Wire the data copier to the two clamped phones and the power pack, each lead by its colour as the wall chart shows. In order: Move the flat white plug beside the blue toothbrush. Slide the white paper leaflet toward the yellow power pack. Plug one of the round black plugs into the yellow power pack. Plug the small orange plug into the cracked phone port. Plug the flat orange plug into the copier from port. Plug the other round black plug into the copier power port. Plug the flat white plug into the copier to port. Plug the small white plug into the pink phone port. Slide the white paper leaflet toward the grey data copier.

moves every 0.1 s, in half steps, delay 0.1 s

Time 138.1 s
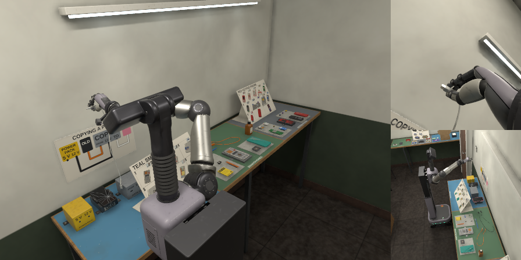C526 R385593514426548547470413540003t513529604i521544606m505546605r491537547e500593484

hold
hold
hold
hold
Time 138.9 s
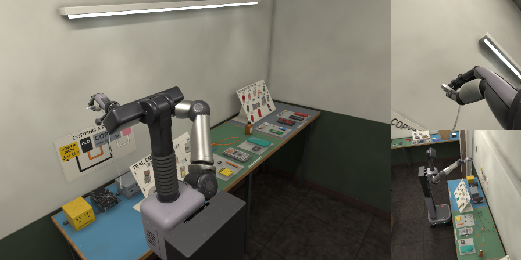C526 R385593514426548547470413540003t513529604i519544606m506546605r491537547e500593484

hold
B500499500
B500496500
B500491500
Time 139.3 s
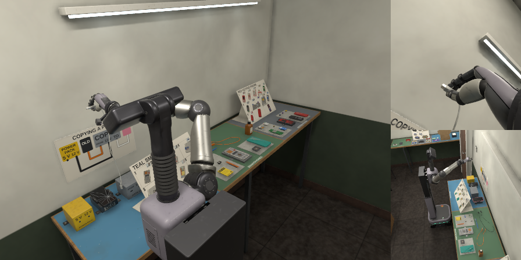C526 R385593514426548547470413540003t513529604i519545606m506546605r491537547e500593484

B500485500
B500479500
B500474500
B500469500
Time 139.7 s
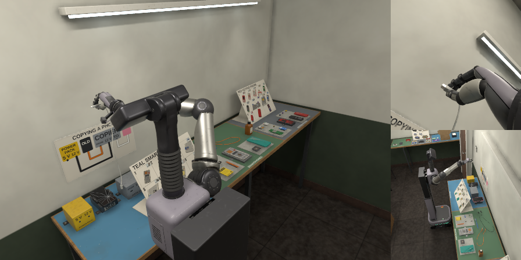C526 R390593519426548548470413540003t513529604i519545606m506546605r491537547e504593488

B500463500
B500458500
B500454500
B500450500
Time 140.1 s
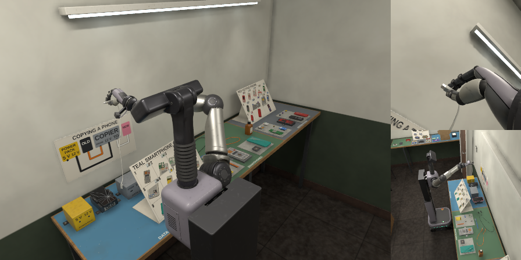C526 R403593533426548547470413540003t513529604i519545606m506546605r491537547e518593503

B500446500
B500442500
B500438500
B500435501
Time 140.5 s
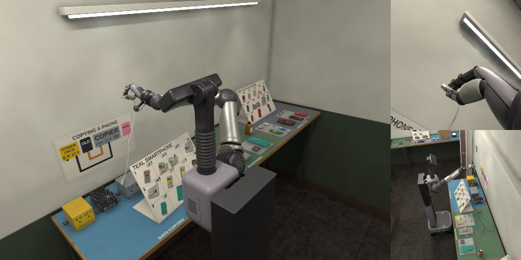C526 R419593551426548547470413540003t513529604i519545606m506546605r491537547e535593521

B500432501
B500430500
B500428500
B500426500
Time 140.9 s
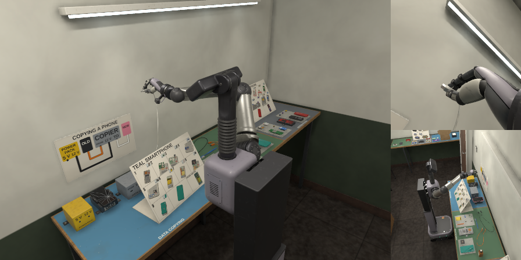C526 R440593572426548547470413540003t513529604i519545606m506546605r491537547e555593543

B500425500
B500425500
B501424500
B501424500
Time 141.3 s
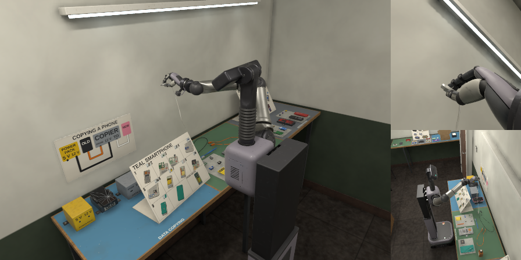C526 R459593593426548547470413540003t513529604i519545606m506546605r491537547e571593560

B500425500
Rt501515495 B500426500
B500427500
B500428500
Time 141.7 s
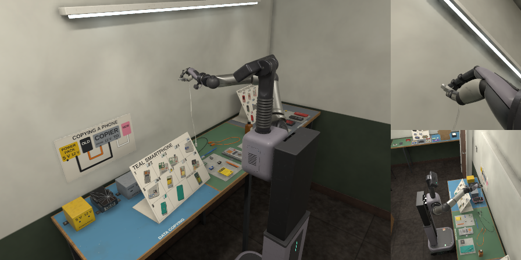C526 R481593617426548547470413540003t513529604i519545606m506546605r491537547e593593584

B500431500
B500434501
B500437501
B500439500
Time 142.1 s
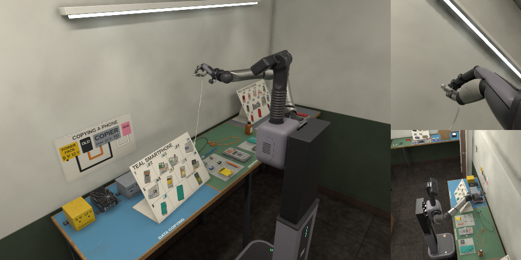C526 R501593638426548547470413540003t513529604i519544606m506546605r491537547e613593605

B500443500
B500447500
B500452500
B500456500
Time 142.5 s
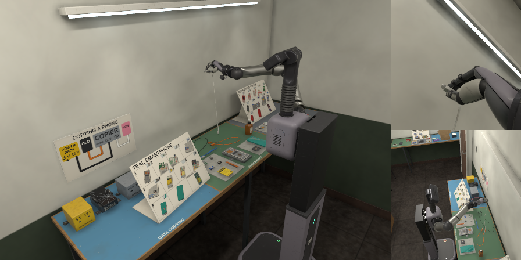C526 R517593655426548547470413540003t513529604i519544606m506546605r491537547e630593623

B500461500
B500466500
B500471500
B500476500
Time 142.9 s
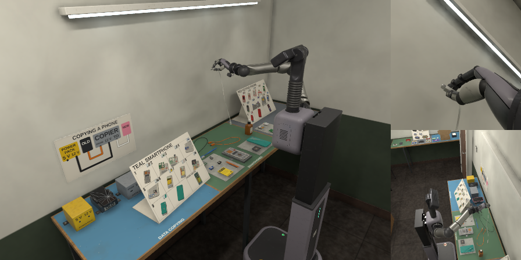C526 R529593668426548547470413540003t513529604i519544606m506546605r491537547e644593638

B500482500
B500488500
B500493500
hold
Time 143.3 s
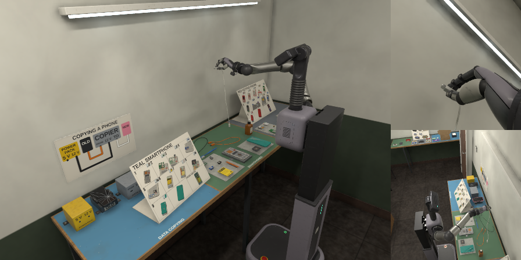C526 R533593672426548547470413540003t513529604i519544606m506546605r491537547e647593642

hold
hold
hold
Ri499491496
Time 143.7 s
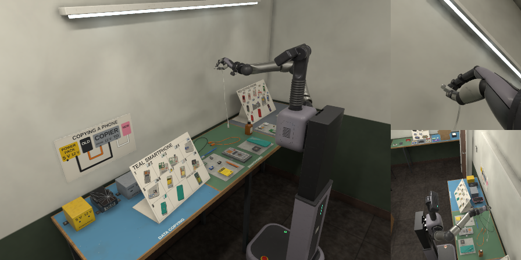C526 R533593672426548547470413540003t513529604i519544606m506546605r491537547e648593642

hold
hold
hold
Ri497493497
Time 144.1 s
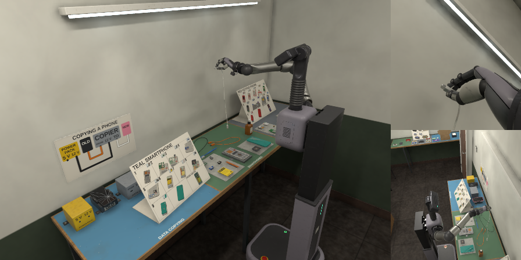C526 R533593672426548547470413540003t513529604i521544605m506546605r491537547e648593642

hold
hold
R505502507
R511508520500498500500
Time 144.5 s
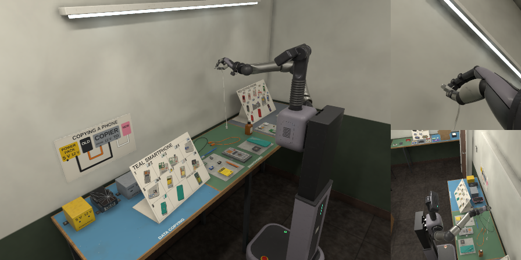C526 R533593672426548547470413540003t513529604i520545606m506546605r491537547e648593642

R525516545500496500500
R537522567498492500500
R550530591498492498500
R557536605498490498500
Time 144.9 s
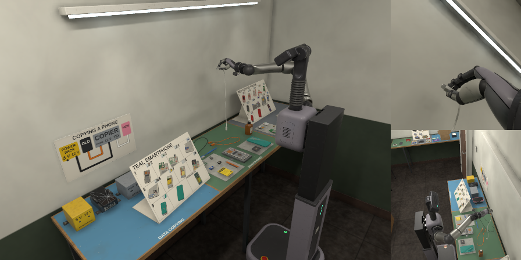C526 R537596681424548545469414540003t513529604i520545606m506546605r491537547e652596646

R560538612500490498500
R560540614500488498500
R560538615498488498500
R560540614498490500500
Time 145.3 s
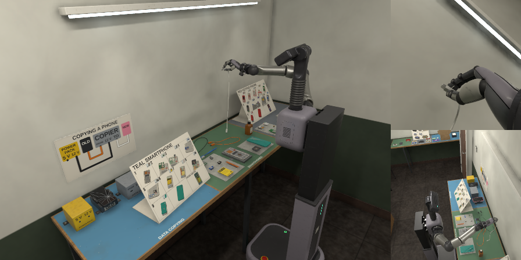C526 R548603701422549539465414538003t513530604i520545606m506546605r491537547e660607652

R559540607498490498500
R552544598498492498500
R540550578497494495500
R525558555493496493500t503515494i498491497
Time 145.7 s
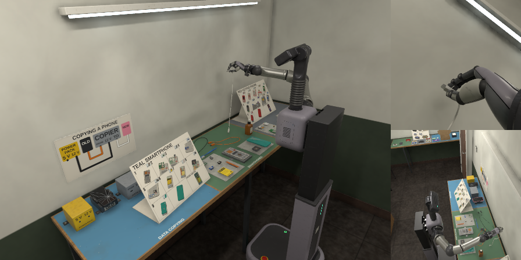C526 R559612722421551533461416537003t513530604i520545606m506546605r491537547e663620658

R511562530491498490500
R500566510489498490500
R494572501489500490500
R488574496488500488500
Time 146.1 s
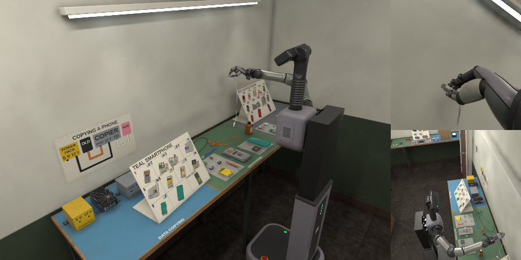C526 R560622726423557530456420541003t514530604i520545606m506546605r491537547e663623659

R483574491486500486500
R474576484485500483500
R464580474483500481500
R455582466480500476500
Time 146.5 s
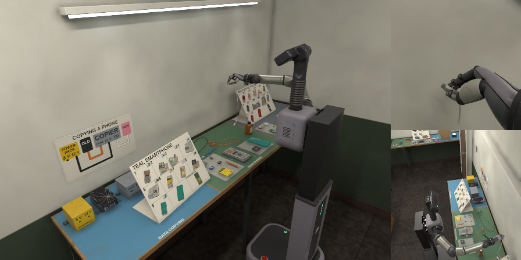C526 R556639724430567523449429549003t514530604i520545606m506546605r491537547e659622660

R448584459478500474500
R446584457478500474500t501514495i498490496
R445586454476500474500
R445586454476502474500
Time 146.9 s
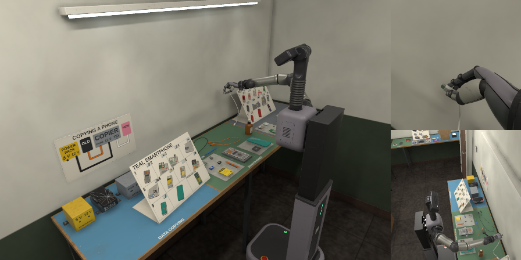C526 R547655716441580513439446557003t514530604i521545606m506546605r491537547e648616658

R443586454476502474500
R445588454478500476500
R447590455479500478500
R449590455483500479500
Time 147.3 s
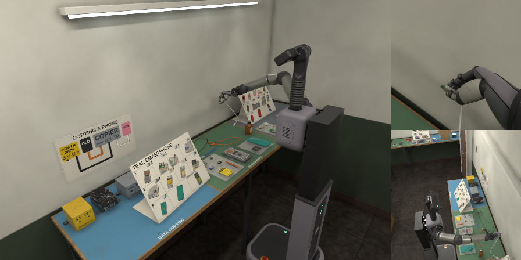C526 R538671708454589500432464564003t513530604i521545606m506546605r491537547e631613655

R451590455485500481500
R451592453485500483500
R451594453485500483500
R453594454485500483500
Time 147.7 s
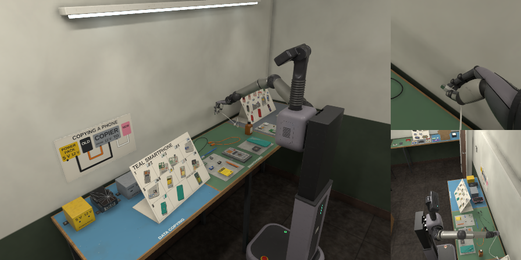C526 R530686701463592492429477567003t513530604i521545606m506546605r491537547e620616653

R453592454487500484500e416552470
R453592454487500484500e418562466
R455590456486500486500e423570461
R458588460488500488500
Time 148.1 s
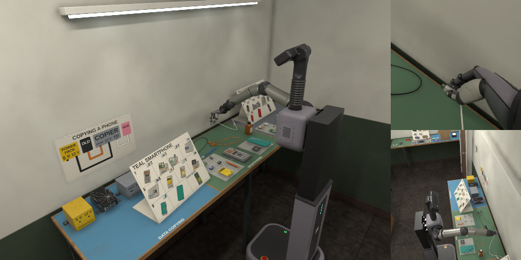C526 R521705693474595482427493568003t513530604i521545606m506546605r491537547e602629646

R467580468491500490500
R476572476493500493500
R488558486
R495546491
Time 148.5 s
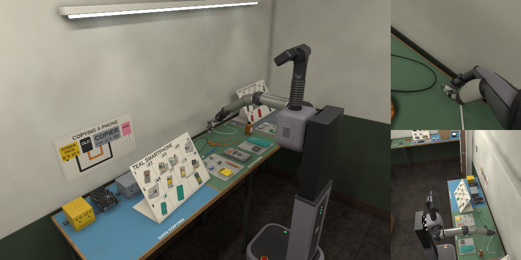C526 R516719688479595477427500568003t513530604i521545606m506546605r491537547e595642642

R500532498
R500520498
hold
hold
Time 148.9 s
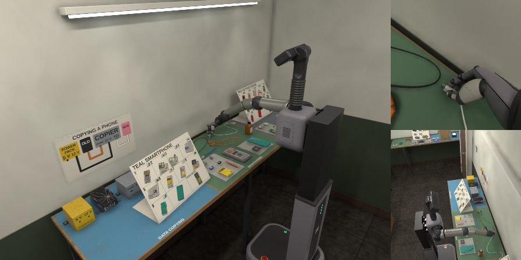C526 R516724688479595477427500568003t513530604i521545606m506546605r491537547e595647642

hold
hold
hold
hold
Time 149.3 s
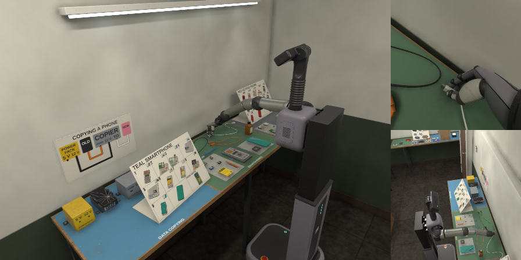C526 R516724688479595477427500568003t513530604i521545606m506546605r491537547e595647642

hold
hold
hold
hold
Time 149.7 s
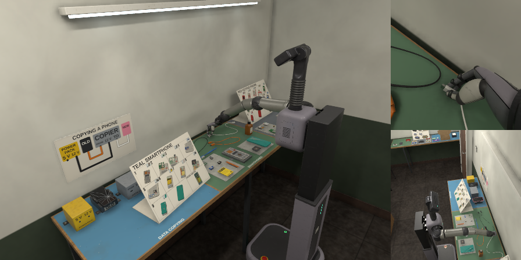C526 R516724688479595477427500568003t513530604i521545606m506546605r491537547e595647642

Rt501508497i499495498m499497498
Rt500501500i500499500m500499500
Rt500499500i500501500m500501500
Rt500498500i500502500m500502500
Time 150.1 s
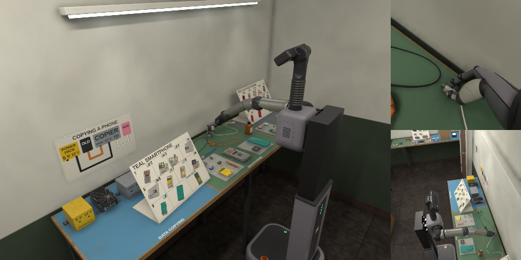C526 R516724688479595477427500568005t513528604i521546606m506547606r491537547e595647642

Rt500497500i500504500m500504500
Rt500493500i500510500m500508500r500499502
Rt500492500i500512499m500510500r500498505
Rt500495500i499509499r501498505
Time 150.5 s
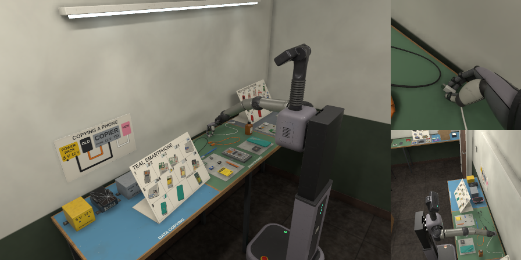C526 R516724688479595477427500568016t513523604i521552606m505553605r491536548e595647642

Rr501499505
Rr500499504
hold
hold
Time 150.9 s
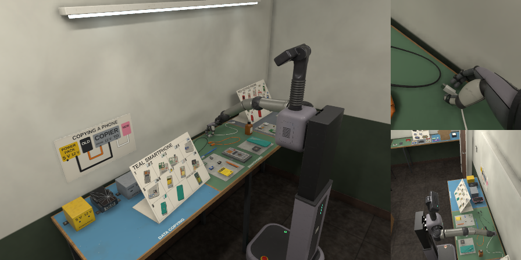C526 R516724688479595477427500568026t513520604i520559605m505559605r491534555e595647642

hold
R500494498
R503488496
R508474491
R514460486
R526440476
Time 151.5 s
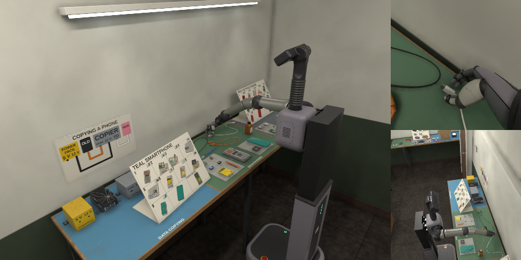C526 R517722688479595478427500568026t513520604i520559605m505559605r491534555e595645642

R537426464
R547414451
R554410446
R553414448
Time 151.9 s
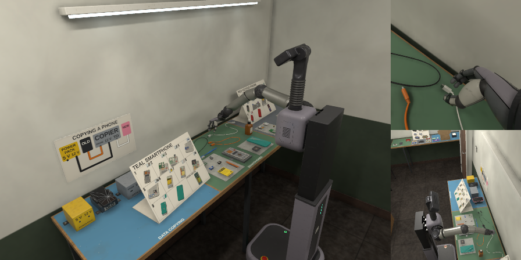C526 R523708681478595478427499569026t513520604i520559605m505559605r491534555e602620643

R546426455
R532446467
R522464477
hold
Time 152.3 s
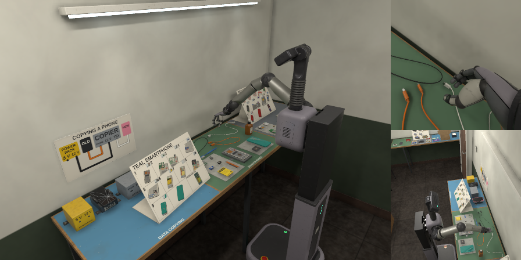C526 R531697675478595478427499568026t513520604i520559605m505559605r491534555e608609641

R505492495
hold
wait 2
R498496498
R496492501504500503500
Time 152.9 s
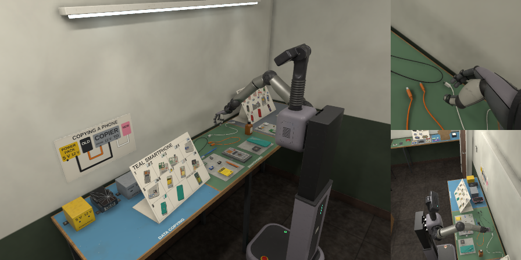C526 R532695673479595477427500568026t513520604i520559605m505559605r491534555e609606641

R491484507507500507500
R488476512511500510500
R487470518516500513500
R487462526520502515500
